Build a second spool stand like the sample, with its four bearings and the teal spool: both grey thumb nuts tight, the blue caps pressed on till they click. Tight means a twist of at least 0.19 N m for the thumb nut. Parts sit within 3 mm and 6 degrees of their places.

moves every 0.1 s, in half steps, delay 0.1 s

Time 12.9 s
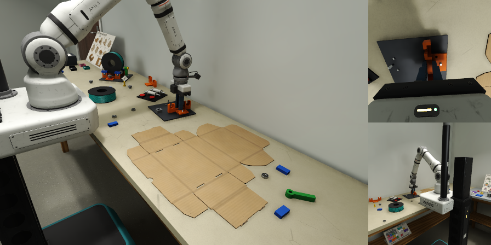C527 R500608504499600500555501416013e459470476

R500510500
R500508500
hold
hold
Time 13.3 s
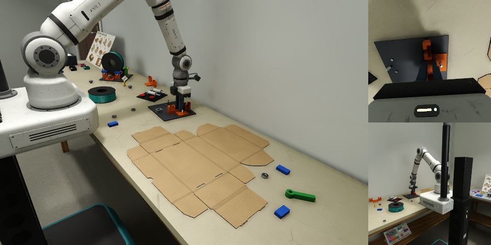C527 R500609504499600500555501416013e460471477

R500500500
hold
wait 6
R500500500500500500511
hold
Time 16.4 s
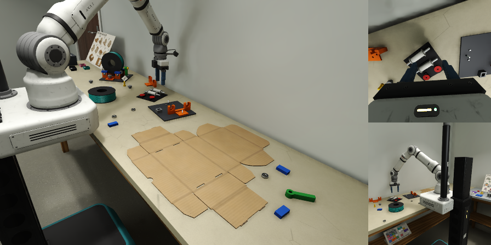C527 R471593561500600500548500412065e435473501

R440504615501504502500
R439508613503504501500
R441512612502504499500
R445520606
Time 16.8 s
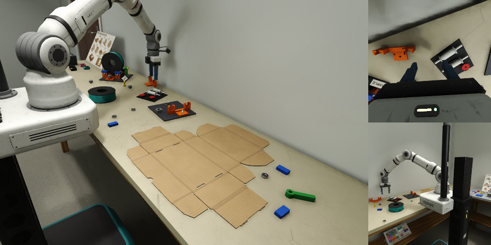C527 R459594585500600500546500411065e428485513

R451526596500504500500
R464530569
R477530543
R489518522503500501500
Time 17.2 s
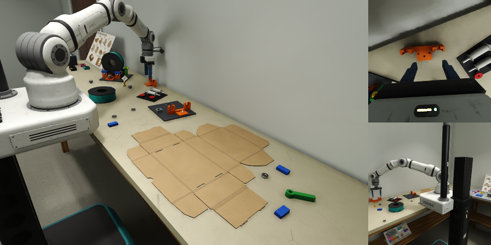C527 R449599604500600499543499410065e423504523

hold
hold
hold
hold
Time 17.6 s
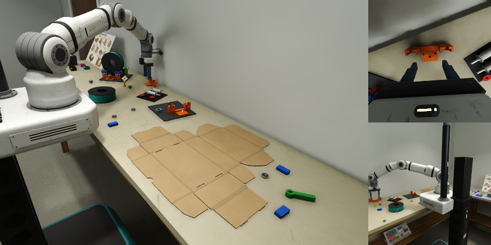C527 R447602607500600500543500410065e422508525

hold
hold
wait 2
R506514503
R512528505
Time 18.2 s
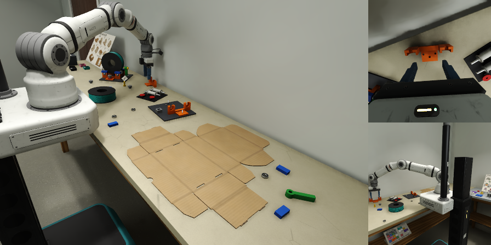C527 R447602607500600500543500410065e422508525

R512542505
R505542502
R500538500
R500530500
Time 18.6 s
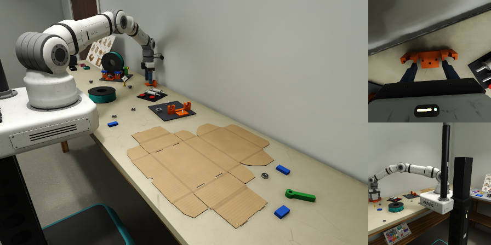C527 R449610608500600500543500410065e423515526

R500518500
R500506500
hold
R500500500500500500460
R500500500500500500460
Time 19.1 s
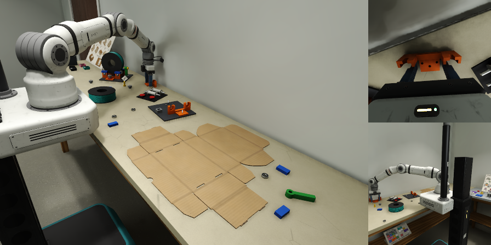C527 R449613608500600500543500410065e423518526

R500500500500500500460
R500498500500500500460
R500498500500500500490
R500498500500500500490
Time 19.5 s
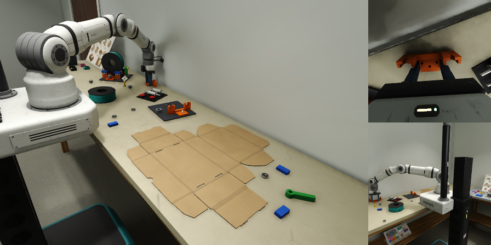C527 R449613608500600500543500410051e423518526

R500498500500500500490
hold
hold
R499500498
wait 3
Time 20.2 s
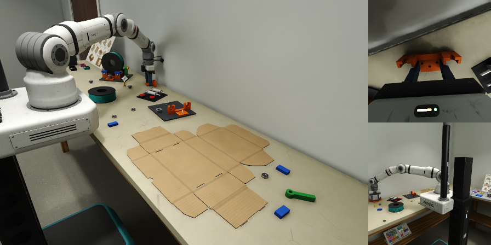C527 R449613608500600500543500410051e423518526

R497480499
R492464493
R476460481
R463472468
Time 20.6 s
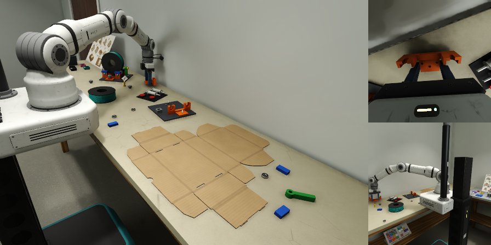C527 R448609607500600500543500410051e423514526

R453488461
R452504460
R460520467
R474528475
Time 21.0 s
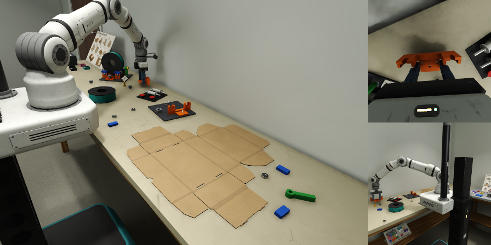C527 R439607599500600500543500410051e419500523

R486522487
hold
hold
hold
R500500500
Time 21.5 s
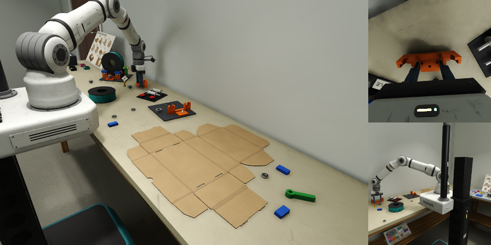C527 R436611597500600500543500410051e417499523

R500504500
R500508500
R500510500
R500510500
R500512500
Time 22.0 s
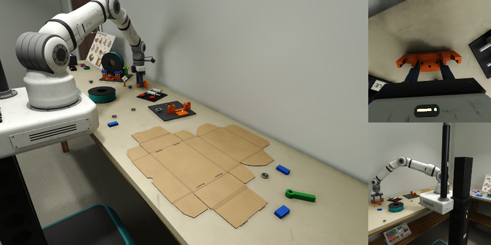C527 R436612597500600500543500410051e417500523

R500510500
R500500500
hold
hold
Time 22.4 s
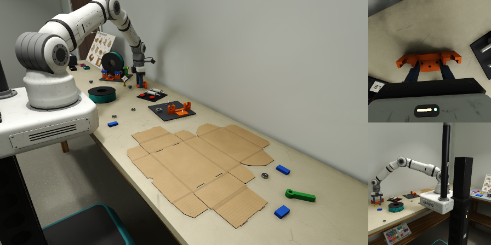C527 R436613597500600500543500410051e417501524

hold
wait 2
R499500498500500500515
hold
hold
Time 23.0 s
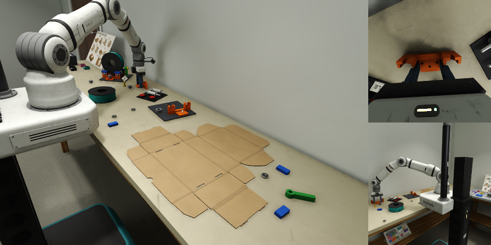C527 R436613597500600500543500410051e417501524

hold
hold
hold
R500478500
R500456500500500500464
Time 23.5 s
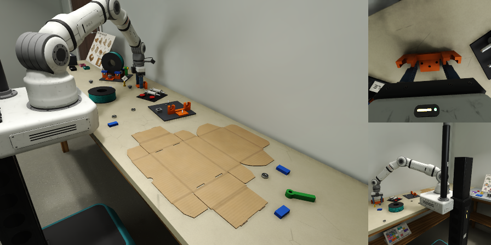C527 R436613597500600500543500410066e417501524

R500444500500494500500
R502446499500484500500
R504458503500470500500
R506470503500456500500
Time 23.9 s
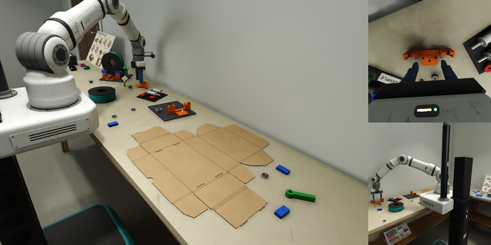C527 R436604597500600500548500412054e417494521

R506480503500450500500
R506484503500452500500
R506488503500454500500
R505490502500454500500
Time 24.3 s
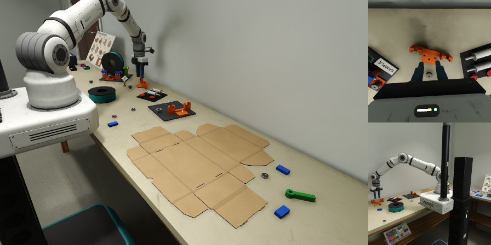C527 R438599598500600500573500432030e417492520

R505492502500452500500
R506492503500454500500
R506494503500454500500
R506496503500454500500
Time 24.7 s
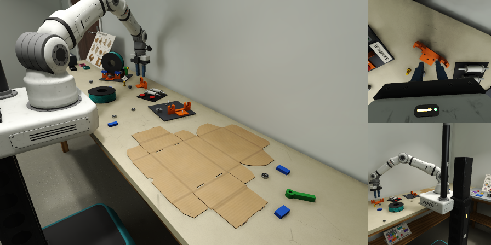C527 R439597598500600500592500460030e418493520

R505496502502452499500
R505496502502454499500
R505498502500454500500
R506500503500454500500
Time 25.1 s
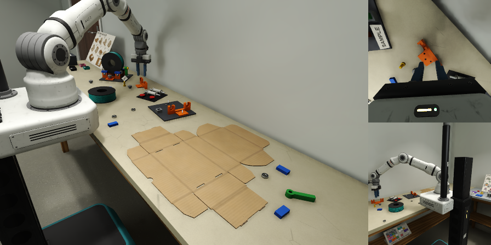C527 R440596599500600500600500493030e418493520

R506504503500452500500
R506506503500454500500
R505512502500456500500
R505518502500462500500
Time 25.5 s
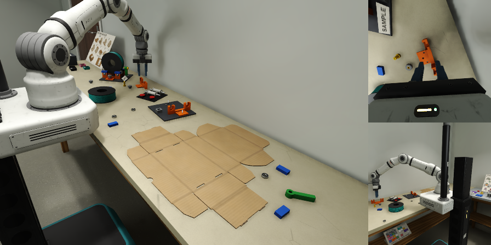C527 R441597600500600500597500526030e419494521

R503514501500476500500
hold
hold
hold
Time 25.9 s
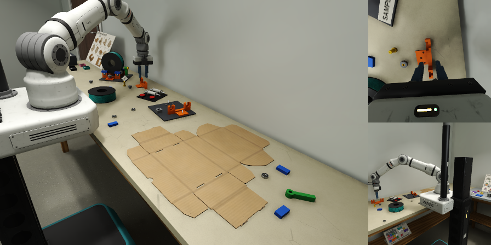C527 R442599600500600500590500543030e420496521

hold
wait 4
R499516498
R499534498
R499546498
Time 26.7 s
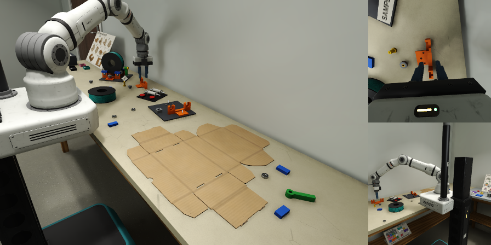C527 R442601600500600500590500543030e419497522

R500544500
R500538500
R499532498
R500520500
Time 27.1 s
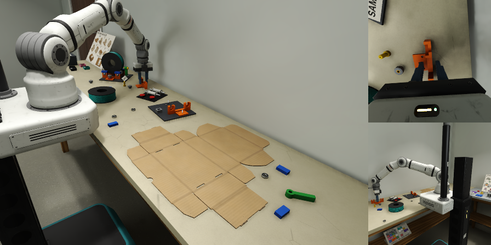C527 R442610600500600500590500543030e420502523

hold
hold
R499498498500500500470
hold
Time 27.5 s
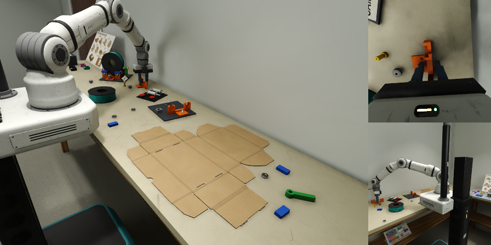C527 R442612600500600500590500543030e420504524

hold
hold
hold
hold
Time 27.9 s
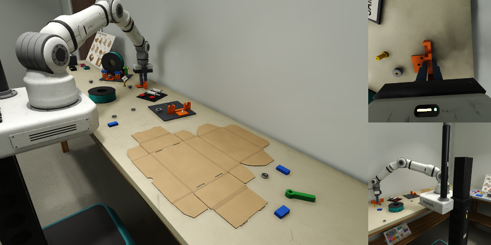C527 R442612600500600500590500543013e420504524

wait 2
R500480500
R502460499
R508448489502506499500
R517454471500514500500
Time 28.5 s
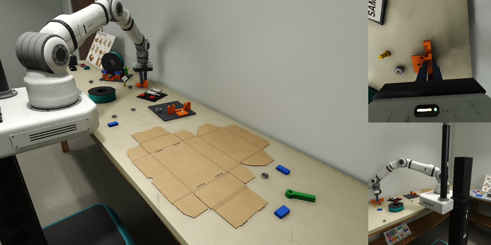C527 R442608600500600500590500543013e420501523

R531460448500528500500
R546466424498540501500
R557470407498550501500
R562476398500554500500
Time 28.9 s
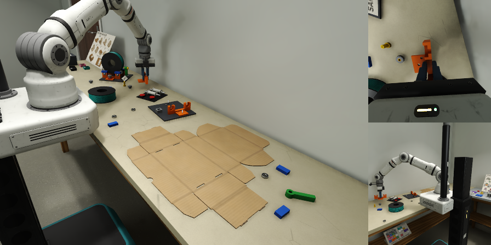C527 R448600590500600500597500526013e423489517

R563482395500554500500
R564486394497554499500
R564490394497556499500
R564492394498556501500
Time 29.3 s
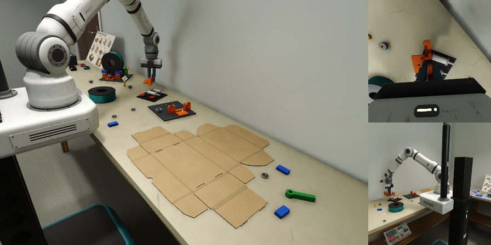C527 R461596569500600500599500488013e430475506

R564492394500556500500
R564494394500554500500
R564500394497554499500
R563504395497554499500
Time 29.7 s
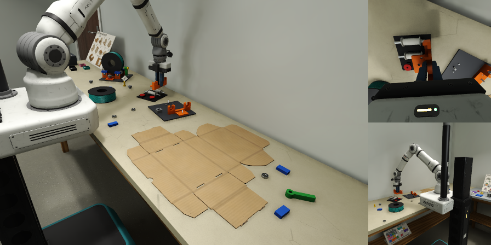C527 R474594547500600501586501450013e438467494

R559510401500552500500
R553516411500546500500
R540522434498534501500
R526524459497522499500
